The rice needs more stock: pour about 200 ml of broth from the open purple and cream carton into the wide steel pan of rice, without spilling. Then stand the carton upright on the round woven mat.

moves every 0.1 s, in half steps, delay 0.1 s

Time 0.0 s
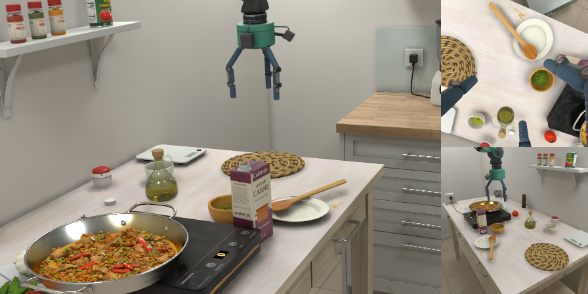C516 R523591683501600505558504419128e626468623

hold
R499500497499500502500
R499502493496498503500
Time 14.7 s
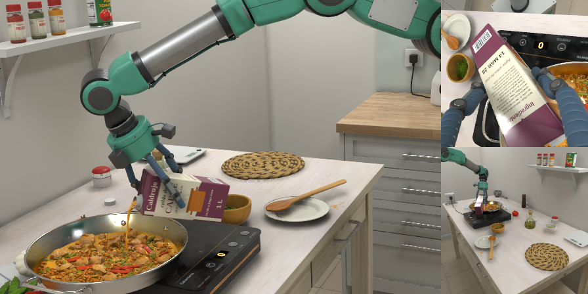C516 R466627593541589520544500410083e555516589

hold
hold
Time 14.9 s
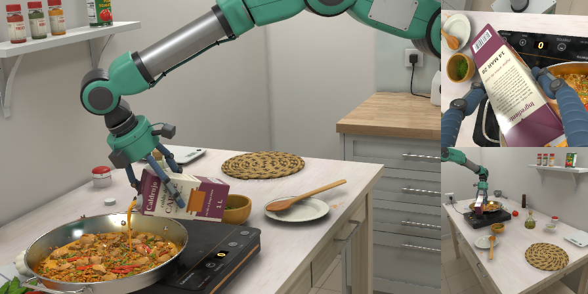C516 R466627593541589520544500410083e555516589

hold
hold
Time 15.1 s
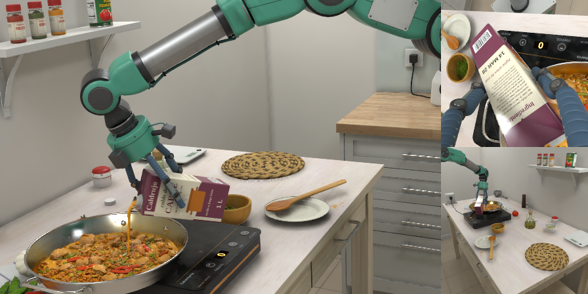C516 R466627593541589520544500410083e555516589

hold
hold
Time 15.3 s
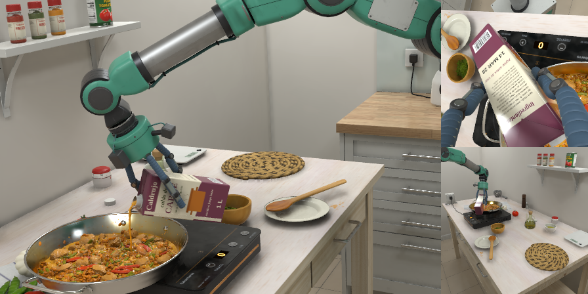C516 R466627593541589520544500410083e555516589

hold
hold
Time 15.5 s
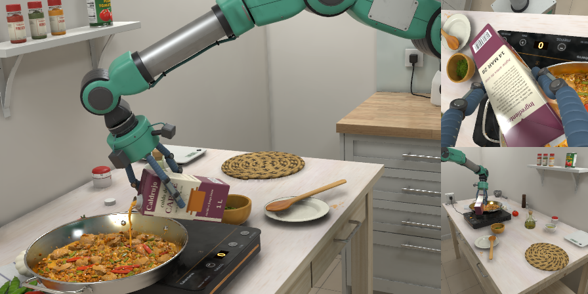C516 R466627593541589520544500410083e555516589

hold
hold
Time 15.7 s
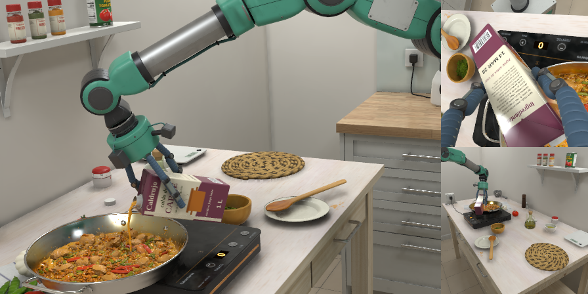C516 R466627593541589520544500410083e555516589

hold
hold
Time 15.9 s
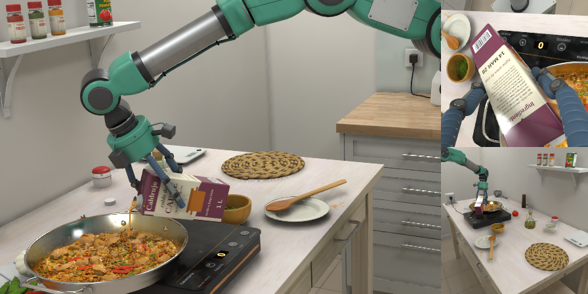C516 R466627593541589520544500410083e555516589

hold
hold
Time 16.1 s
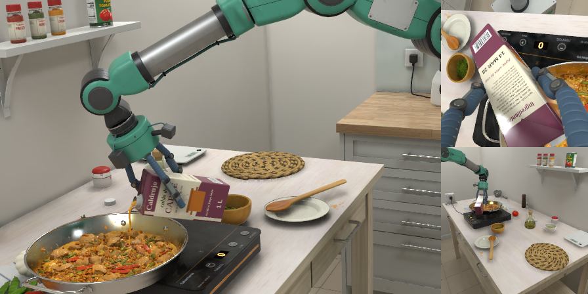C516 R466627593541589520544500410083e555516589

hold
hold
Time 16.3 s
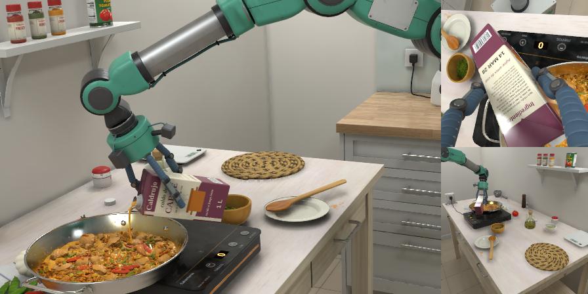C516 R466627593541589520544500410083e555516589

hold
hold
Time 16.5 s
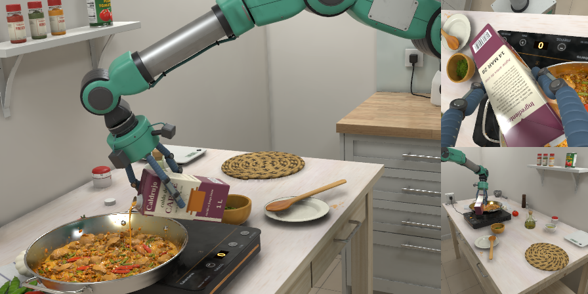C516 R466627593541589520544500410083e555516589

hold
hold
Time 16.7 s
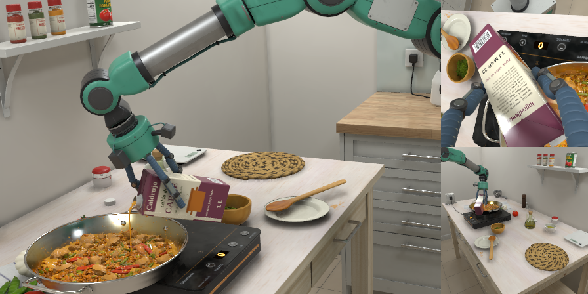C516 R466627593541589520544500410083e555516589

hold
hold
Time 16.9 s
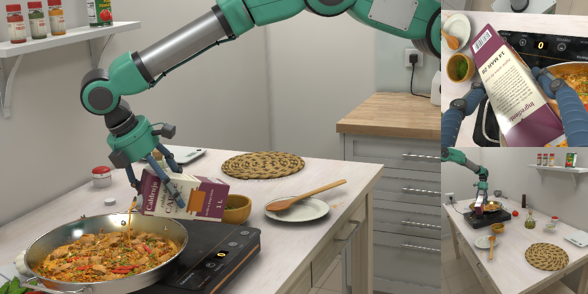C516 R466627593541589520544500410083e555516589

hold
hold
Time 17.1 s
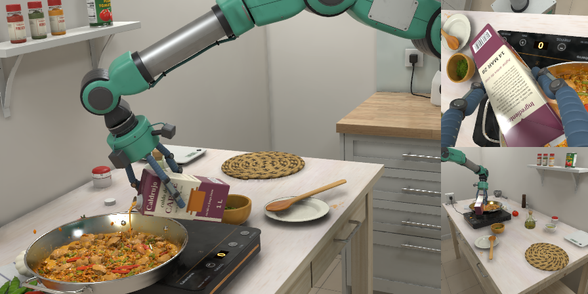C516 R466627593541589520544500410083e555516589

hold
hold
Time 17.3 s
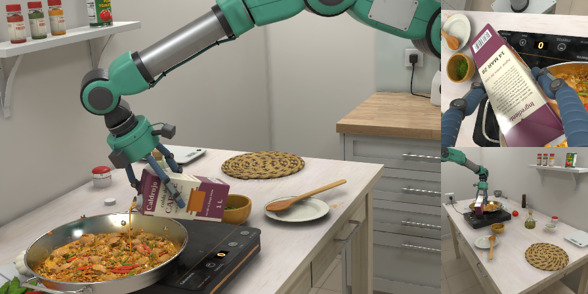C516 R466627593541589520544500410083e555516589

hold
hold
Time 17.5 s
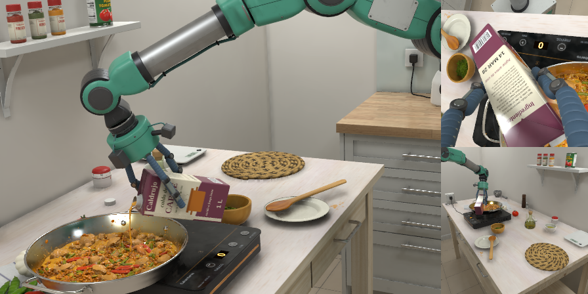C516 R466627593541589520544500410083e555516589

hold
hold
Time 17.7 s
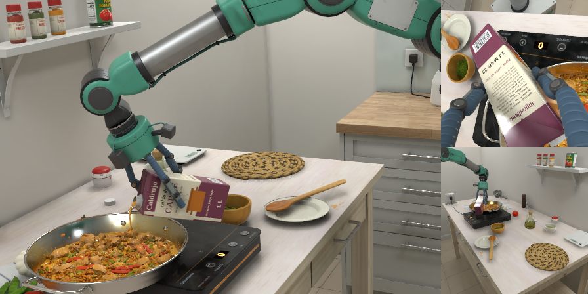C516 R466627593541589520544500410083e555516589

hold
hold
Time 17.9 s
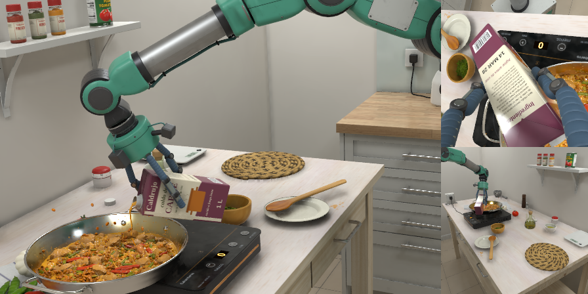C516 R466627593541589520544500410083e555516589

hold
hold
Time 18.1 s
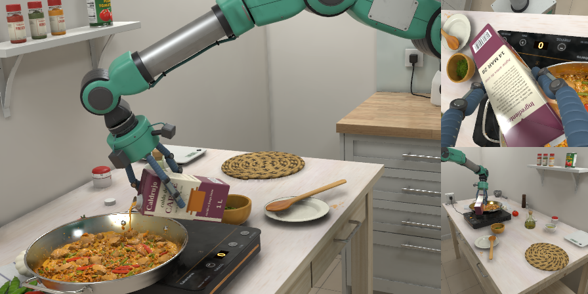C516 R466627593541589520544500410083e555516589

hold
hold
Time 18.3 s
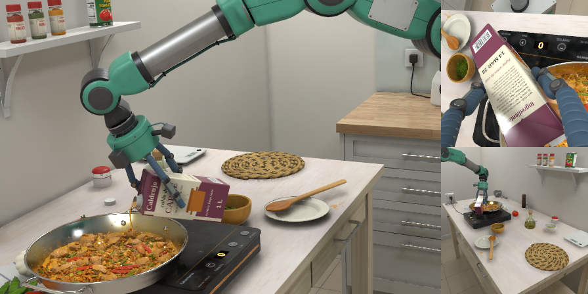C516 R466627593541589520544500410083e555516589

hold
hold
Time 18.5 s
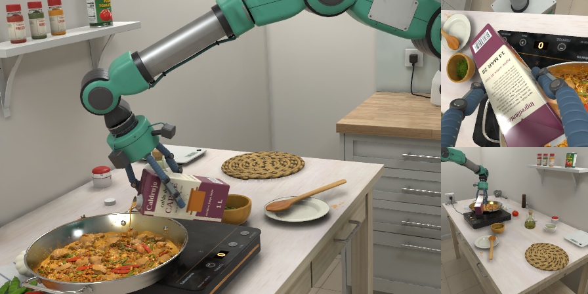C516 R466627593541589520544500410083e555516589

hold
hold
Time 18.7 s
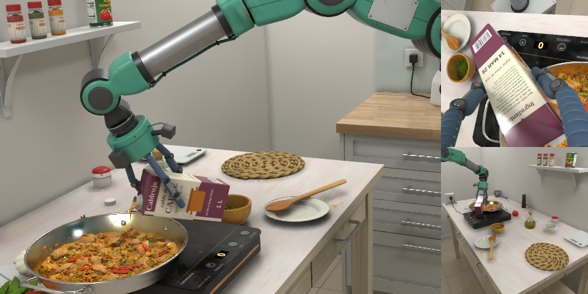C516 R466627593541589520544500410083e555516589

hold
hold
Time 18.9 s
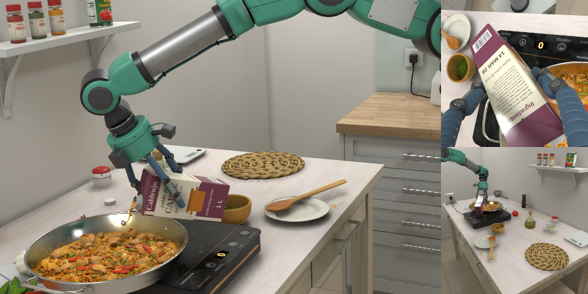C516 R466627593541589520544500410083e555516589

hold
hold
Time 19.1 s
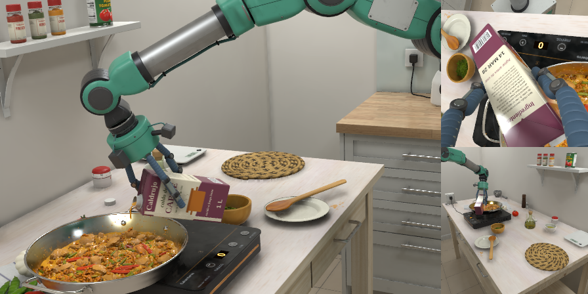C516 R466627593541589520544500410083e555516589

hold
hold
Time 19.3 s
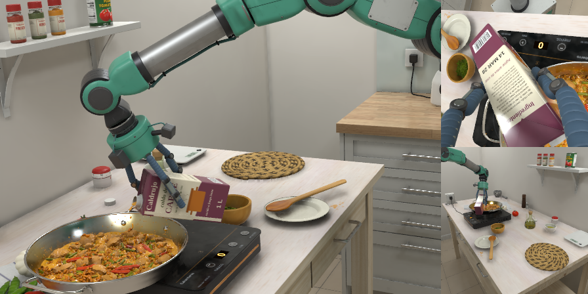C516 R466627593541589520544500410083e555516589

hold
hold
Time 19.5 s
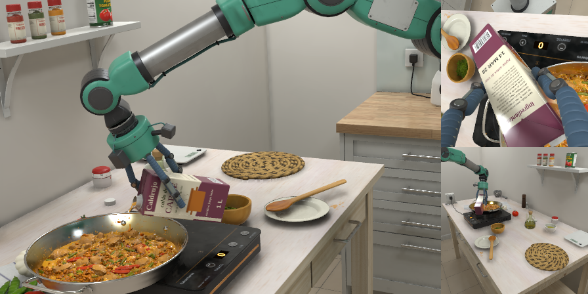C516 R466627593541589520544500410083e555516589

hold
R500496500502500496500
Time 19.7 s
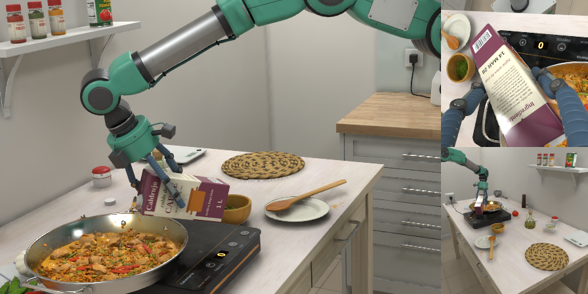C516 R466627593541589520544500410083e555516589

R500496500502500492500
R500498500503500490500
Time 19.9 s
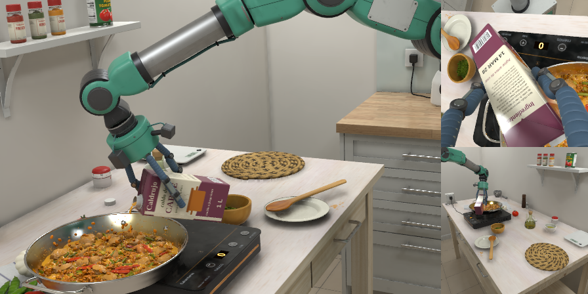C516 R466627593542588521544500410083e555517589

R500498500506500489500
R501496498504500493500
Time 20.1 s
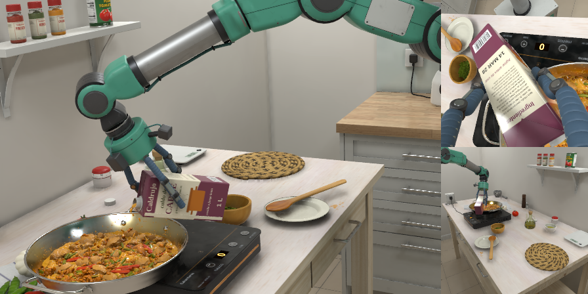C516 R466628593545587521544500410083e553520589

hold
R502496501
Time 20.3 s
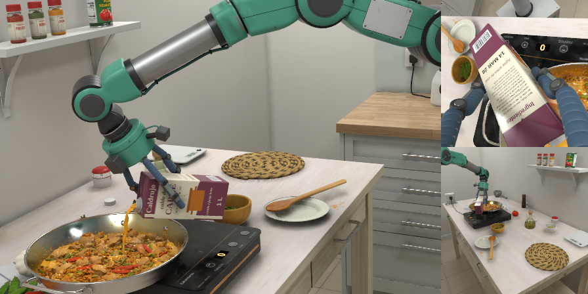C516 R466628593547586523544500410083e552522588

R500496500502500496500
hold
